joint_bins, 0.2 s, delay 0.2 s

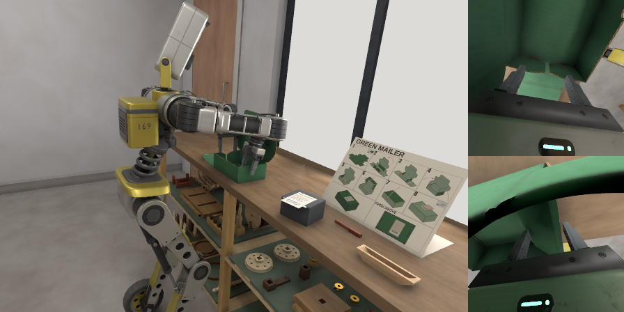R joints 84 23 -98 90 98 -81 66, 410 -58 853, -22 6 -97, -2 -100 -6, 65. L joints 82 42 -89 105 83 -87 -27, 429 160 888, 0 0 -100, -100 0 0, 78. Torso joints 392. Base. Camera -355 -1137 1330, 51 81 -30, 85 -52 6

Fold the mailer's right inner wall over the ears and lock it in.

128 130 128 129 128 129 128 128 128 128 128 128 128 128 128 183 128 128 128 128
